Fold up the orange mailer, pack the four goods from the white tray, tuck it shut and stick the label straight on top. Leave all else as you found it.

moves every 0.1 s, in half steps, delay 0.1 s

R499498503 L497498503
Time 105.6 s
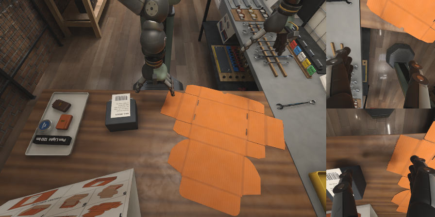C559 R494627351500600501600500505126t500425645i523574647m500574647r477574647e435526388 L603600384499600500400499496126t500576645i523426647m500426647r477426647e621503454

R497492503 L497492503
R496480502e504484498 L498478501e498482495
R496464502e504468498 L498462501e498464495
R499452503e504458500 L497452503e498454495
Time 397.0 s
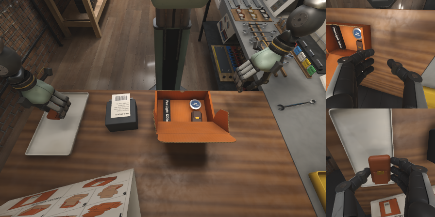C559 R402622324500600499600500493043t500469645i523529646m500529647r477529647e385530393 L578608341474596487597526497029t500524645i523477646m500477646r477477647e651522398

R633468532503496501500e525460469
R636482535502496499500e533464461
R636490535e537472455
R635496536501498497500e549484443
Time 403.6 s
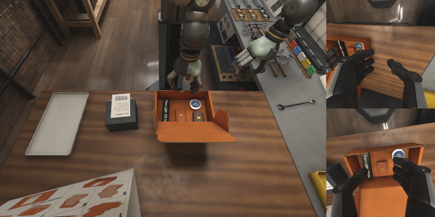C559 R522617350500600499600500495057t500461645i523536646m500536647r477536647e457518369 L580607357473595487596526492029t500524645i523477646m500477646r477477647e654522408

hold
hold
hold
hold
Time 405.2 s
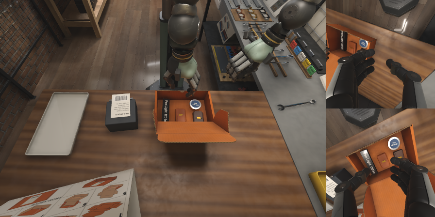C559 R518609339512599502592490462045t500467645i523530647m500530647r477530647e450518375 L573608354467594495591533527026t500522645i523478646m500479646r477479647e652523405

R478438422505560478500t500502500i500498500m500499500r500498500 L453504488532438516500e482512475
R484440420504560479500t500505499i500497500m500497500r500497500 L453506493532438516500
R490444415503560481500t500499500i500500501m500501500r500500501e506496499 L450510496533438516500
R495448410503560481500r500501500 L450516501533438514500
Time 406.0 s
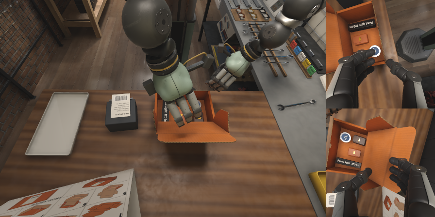C559 R515586300536592487524477406040t500471645i523528647m500528646r477528647e450518375 L551616352450586501521511597025t500522645i523479646m500479646r477479647e645534396

R511488438506534493500 L450548511518466505500e475532478
R511506456509524496500e630516496 L463544506506484504500
R511504475507512497500e607518500 L479530503
R505494491e549510502 L493512503
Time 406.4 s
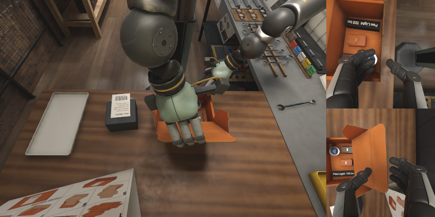C559 R518585287538591485501483401040t500470645i523528647m500528646r477528647e471520373 L542626353447585500500500600025t500522645i523479646m500479646r477479647e640541392

Re513504501
hold
hold
R501512506 L496510500
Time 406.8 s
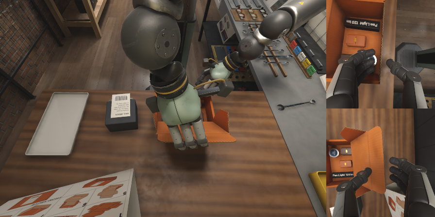C559 R518584286538591485500483401040t500470645i523528647m500528646r477528647e477520373 L541627353447585500500500600025t500522645i523479646m500479646r477479647e640542391

R510526507503500501500 L491524500
R514532507504500500500 L485530500
R512528508 L483528501
R509526509 L484522503
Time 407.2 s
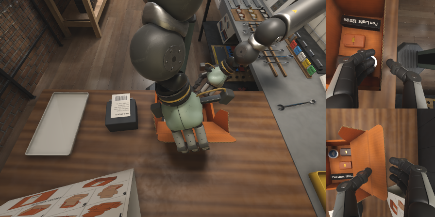C559 R520590286538592487501485401040t500470645i523528647m500528646r477528647e480523373 L539632353447585500500500600025t500522645i523479646m500479646r477479647e638545390

R504518509500502500500 L486516504
R502510510 L490510502
R501504508500500500500
hold
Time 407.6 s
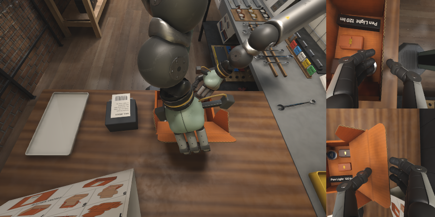C559 R522593286537592487500486401040t500470645i523528647m500528646r477528647e481526373 L537635353447585500500500600025t500522645i523479646m500479646r477479647e636548388

L499498503
hold
hold
R496494515t500503500i500498500m500498500r500497500 Lt500498500i500501500m500502500r500502500
R497486523t500506500i500495500m500495500r500494500e472488497 Lt500495500i500504500m500504500r500505500
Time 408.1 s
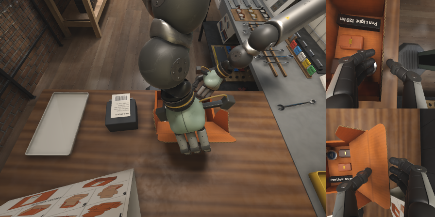C559 R522594286537592487500486401040t500470645i523528647m500528646r477528647e481526373 L537635353447585500500500600025t500522645i523479646m500479646r477479647e636548388

R497484528e457484497
R497484528t500506500i500495500m500495500r500494500e460486498 Lt500495500i500504500m500504500r500505500
R496488521t500506500i500499500m500495500r500494500e476492500 Lt500495500i500504500m500504500r500505500
R497492517t500506500i500501500m500495500r500494500e492496501 Lt500495500i500504500m500504500r500505500
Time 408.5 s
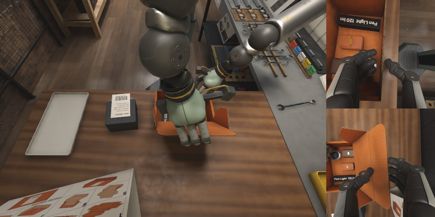C559 R522591290537592486500485401030t500476645i523524647m500524646r477522647e472522372 L537635353447585500500500600017t500518645i523483646m500483646r477483647e636548388

Rt500506500m500495500r500494500e503500501 Lt500495500i500504500m500504500r500505500
Rt500506500i500501500m500495500r500494500 Lt500495500i500504500m500504500r500505500
Rt500506500m500495500r500494500 Lt500498500i500504500m500504500r500505500
Rt500506500m500495500r500494500 Lt500501500i500504500m500504500r500505500
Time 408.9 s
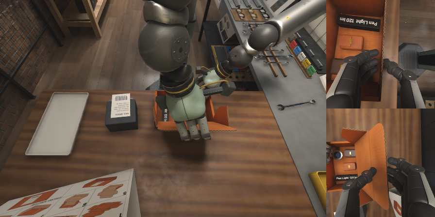C559 R522590291537592487500486401020t500482645i523525647m500519647r477516647e469521372 L537635353447585500500500600009t500513645i523487646m500487646r477488647e636548388

R497498508t500506500m500495500r500494500 Li500504501m500504501r500505500
R499496512t500506500m500495500r500494500 Li500504501m500504501r500504500
R497496512t500506500m500495500r500494500 Li500505500m500505500
R497496517t500505500m500494500 Lt500493497i500503498m500503498r500503498
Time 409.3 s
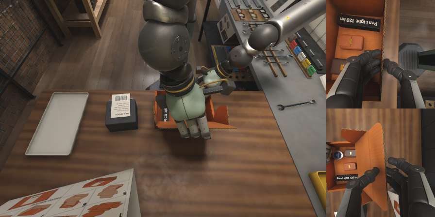C559 R522589292537592487500486401006t500489645i523525647m500513647r477509647e468521372 L537635353447585500500500600004t500514645i523492647m500492647r477494647e636548388

R499490531496500500500t500510495i500494498m500494497r500495497 Lt500482492i500507496m500508496r500508496
R499482547489500500500t500520488i500488497m500488494r500489494 Lt500472484i500512493m500512493r500514492
R497482556478500501500t500527481i500483495m500483491r500484491 Lt500472483i500513493m500513493r500515492
R497482556470500501500t500524484i500488496e397530516 Lm500514493r500516492
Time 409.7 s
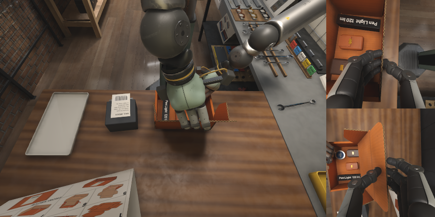C559 R522588296537592484500483401001t500493645i523522646m500512647r477506647e456521373 L537636353447585500500500600000t500511644i523495646m500495646r477496646e636548388

R499484555467500500500t500524485i500489497m500482492r500482492e412542518
R501490556461500500500r500483491e421546520 L499498503502500499500
R501498556457500502500
R500508548457500502500i500489496m500482492r500483491
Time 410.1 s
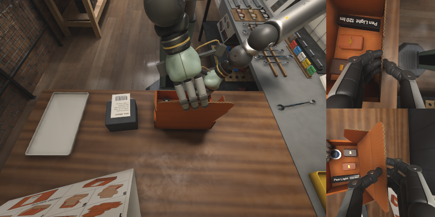C559 R522585307536586464500461408000t500495643i523518645m500511646r477505646e435528377 L537636353447585500500500600000t500510644i523495645m500495646r477496646e635548388

R500518533463502501500
R500532515470502502500
R500546500476502504500 L501498502
R501560487478502505500t500520488i500487495m500479490r500480490
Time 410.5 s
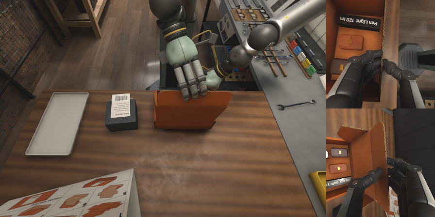C559 R522585315535571439499435424000t500496642i523518645m500512647r477506647e426534381 L537635353447585500500500600000t500510644i523495645m500495646r477496646e635548388

R500570480480502505500t500519488m500481492r500481491
R499574483478502505500e495550502
R500570489477502504500e494544505
R499556498479500503500t500518487i500491497r500474488
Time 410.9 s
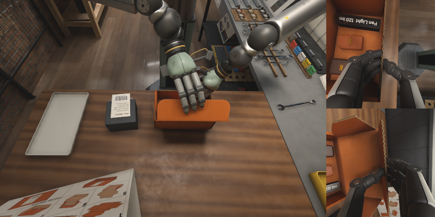C559 R522595310532557424499420440000t500501641i523516644m500515648r477514649e424543382 L537636353447585500500500600000t500510644i523495645m500495646r477496646e635548388

R498544505484500503500
R497530508t500520485i500494498r500472487
R500520509500500500500
hold
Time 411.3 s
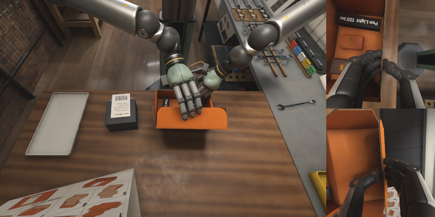C559 R522601308530546417500413451000t500499642i523514644m500515648r477516650e423548383 L537636353447585500500500600000t500510644i523495645m500496646r477496646e635548388

hold
R501500508522496499500t500516489i500496499m500485494r500478491e511486495
R501482508538496501500t500506497i500499500m500495499r500492498e520470486
R501468506548496500500t500499500i500501500m500501500r500500501e526454480
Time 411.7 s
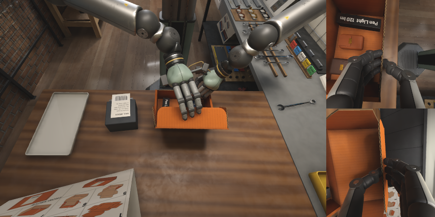C559 R522600309531549419499415448000t500499642i523514644m500515648r477516650e423546383 L537636353447585501500500600000t500510644i523495645m500496646r477496646e635548388

R501460502556496499500r500501500
R499460494558498498500
R499466487554500498500t500499499i500501499m500500499r500501499
R499472483548500498500t500497500i500503500m500503500r500503500 Lt500474485i500513494r500517492
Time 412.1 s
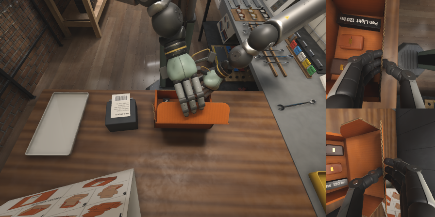C559 R522593309533575443500439421001t500497642i523516645m500517648r477517650e430536379 L537635353447585500500500600000t500510644i523495645m500496646r477496646e635548388

R500478480541498499500t500488501i500508501m500506499r500506499e560458482
R499484483535498500500t500482502i500512502m500507499r500506498e561460484
R500490489529500500500t500481502i500514501m500508499r500506497
R499500494522500499500t500482502i500514501m500509499r500507498
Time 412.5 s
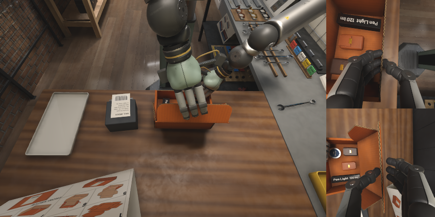C559 R522589305534588467500465406011t500492642i523521645m500520647r477521649e441528375 L537635353447585500500500600000t500510644i523495645m500495646r477496646e635548388

R499512492513500499500t500484501i500514501m500510500r500509499
R498520490507500501500t500486501i500513501m500511500r500510500
R499522492505500502500t500486500i500513500m500511500r500511500e529498496
R499520492506500499500t500487500i500512500m500512500r500511500e529494496
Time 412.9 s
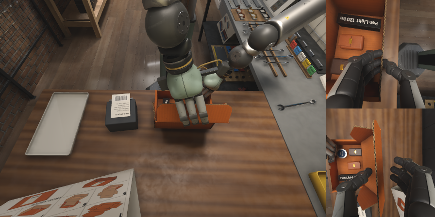C559 R522590303535592480500478402041t500472645i523538647m500531647r477529647e449527373 L537635353447585500500500600000t500510644i523495645m500496646r477496646e635548388

R499518492506500499500t500487500i500512500m500512500r500512500e531500495
R498520490506500499500t500487500i500512500m500512500r500512500e532506494
R499522492507500501500t500487500i500512500m500512500r500512500
R498520501507502501500t500489500i500509500m500509500r500510500 Lr500517490
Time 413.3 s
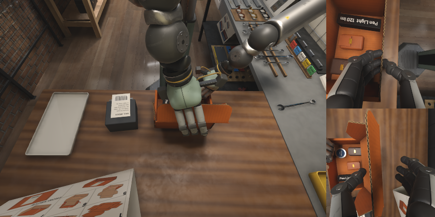C559 R522596301535593485501484401073t500455645i523555647m500546647r477544647e455527372 L537635353447585500500500600000t500510644i523495645m500496646r477496646e635548388

R500518515507500501500i500504500m500505500
R498518525506500499500m500501500
R498516529504500500500i500499500
R497510532i500498500
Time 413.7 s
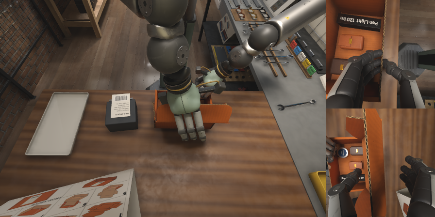C559 R522600302534593490500490401091t500446645i523562647m500554647r477554647e457529372 L537635353447585500500500600000t500510644i523495645m500496646r477496646e635548388

R498500534502500499500i500497500
R498490540i500497500
R499482547504500498500i500497500
R497480552i500497500e475486507
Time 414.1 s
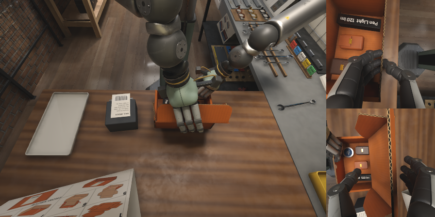C559 R522602308534594492500491400092t500445645i523560647m500554647r477554647e450530373 L537635353447585500500500600000t500510644i523495645m500496646r477496646e635548388

R498482554i500497500e469480510
R499486555503500501500i500497500e469486510
R499490555504500500500i500497500e479492507
R499494551
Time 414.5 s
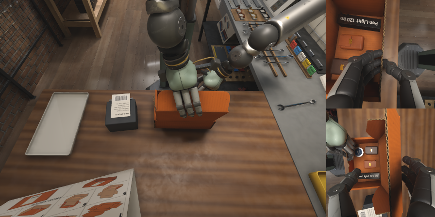C559 R522598319534594493500492400092t500445645i523557647m500555647r477554647e442527375 L537635353447585500500500600000t500510644i523495645m500496646r477496646e635548388

R500496544
R500498529
R499500513m500498500
hold
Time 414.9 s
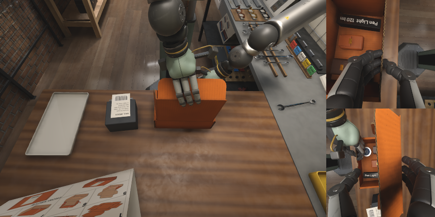C559 R522597329534594494500494400093t500444645i523555647m500555647r477554647e438527376 L537635353447585500500500600000t500510644i523495645m500496646r477496646e635548388

Rm500498499
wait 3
R500498504
Rm500499501
hold
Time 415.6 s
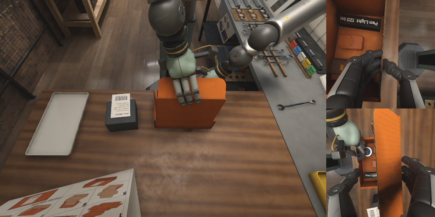C559 R522597329534594495500494400092t500444645i523555647m500554646r477554647e438527376 L537636353447585500500500600000t500510644i523495645m500496646r477496646e635548388

Li500514493
hold
Lt500483492i500509496m500509496r500512495
R498498505500502496500m500498500 Lt500496498i500502499m500502499r500503499
R498498505501504493500 Lt500501500i500499500m500499500r500499500
R496498506500504496500
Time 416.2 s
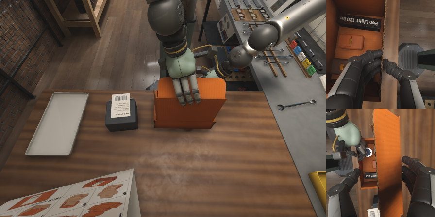C559 R522597330536593494499494400092t500444645i523555647m500554647r477554647e437528377 L537636353447585500500500600000t500512644i523495646m500495646r477495646e635548388

R497498508 L503492503i500499500m500499500
R499498507 L520472500500502500500t500500499i500499500m500499500r500499500
R501498508502500499500 L537450499500506500500t500503500i500496500m500496500r500496500
R500498511 L548430498t500508500i500490500m500490500r500490500e531454519
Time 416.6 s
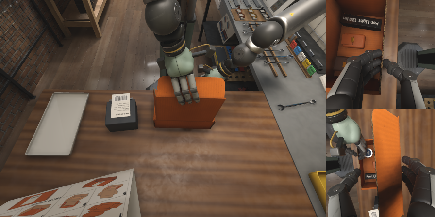C559 R522597330537593494497495400091t500444645i523555647m500554646r477554647e435529377 L540632352447585501501500600002t500513644i523493646m500493646r477494646e637547389

R499498513502500499500 L559422495496510500500t500512500i500487501m500487500r500486500
R499498518 L579432484481528502500t500509500
R501502522 L591444474471548504500t500504500
R502504530502500499500 L591460463465558505500i500497500m500497500
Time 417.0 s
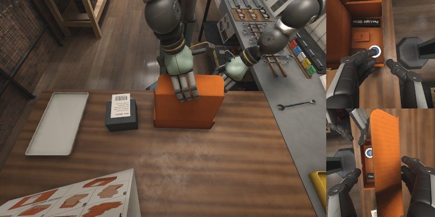C559 R522597333538593495497496400091t500444645i523555647m500554646r477555647e434529378 L555616350446584501516510598024t500523644i523481646m500481646r477481646e646537397

R500506535504500500500m500499501 L579472451462564504500e507470510
R498512540 L556482435462566499500
R497516543504500500500m500500501r500499499 L533488417463566495500
R497520543m500501500 L508498402464564492500
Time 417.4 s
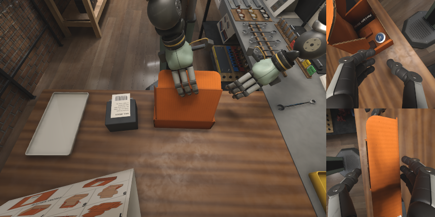C559 R523598340537593497497498400091t500444645i523555647m500553647r477555647e431531378 L570611340445583502553533578026t500523645i523479646m500480646r477479646e649531400

R498524540502500499500r500498500 L491504392463564490500e398468421
R498528538m500500499 L477510390464562488500
R498526534502500499500r500496501 L462512392466558487500
R499524527 L439522409471550489500
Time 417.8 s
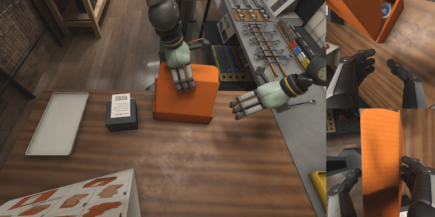C559 R522605349537593498497499400092t500444645i523555647m500554647r477555646e428535379 L569613313453588504585545527026t500523645i523479646m500479646r477479646e628525384

R500526520504500500500 L420534431474540492500
R500524509 L404544467484524494500
R502522504 L398552498492508497500
R500524500 L405558514
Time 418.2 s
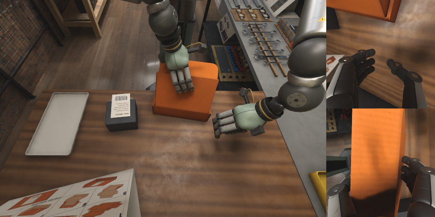C559 R522609351537593499497501400094t500444645i523555647m500555646r477556646e428538380 L551620300458591502591542498026t500523645i523479646m500479646r477479646e602529373

R499526494i500498500r500494501 L420562518
R499526487t500502501i500499500m500496501r500495501e509506496 L446560516
R499522487t500506501i500497500m500495501 L469554514
Rt500507501m500494501 L484540518
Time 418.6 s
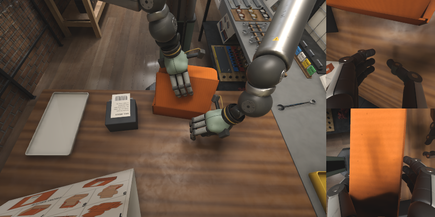C559 R522613350537593498497500400096t500443645i523557646m500557646r477557646e428540380 L536632303459591501591541498026t500523645i523479646m500479646r477479646e592538371

R503506501i500496501r500495501 L491526519
Rt500503500i500496501m500494501r500495501 L498510514
hold
Rr500495501 L502498504
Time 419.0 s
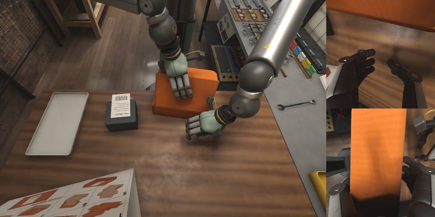C559 R522614348537593498496500400090t500448645i523556647m500556646r477556646e429540379 L534639306458591501591542498026t500523645i523479646m500479646r477479646e593541371

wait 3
L503498503
L506498504
hold
hold
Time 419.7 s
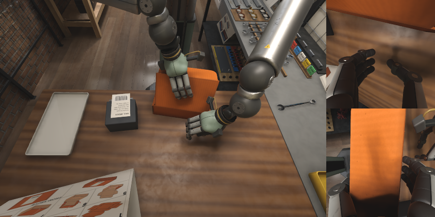C559 R522614348537593498496500400089t500448645i523555647m500555646r477556646e429540379 L534639306458591501591542498026t500523645i523479646m500479646r477479646e593541371

hold
Rm500496501 L513488501501500502500t500504500i500496500m500495500r500496500
L523480498t500507500i500492500m500492500r500492500
Rr500496500 L530474498503498501500t500510500i500489500m500489500r500489500
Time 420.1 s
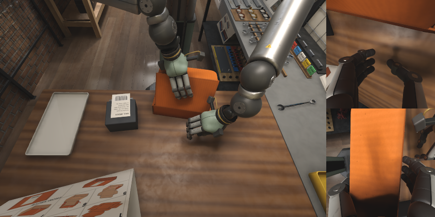C559 R522614348538593498496500400089t500448645i523555647m500555646r477556646e429540379 L535638306458591501591542498027t500524645i523479646m500479646r477479646e594541372

L529474500505496502500t500511500i500488500m500489500r500488500
Rt500500501 L534476502510490507500t500512500i500488500m500488500r500488500
L541478508515484509500t500513500i500488500m500488500r500488500
Ri500498500m500497500r500497501 L544478511518480510500t500513500i500488500m500488500r500488500e528500505
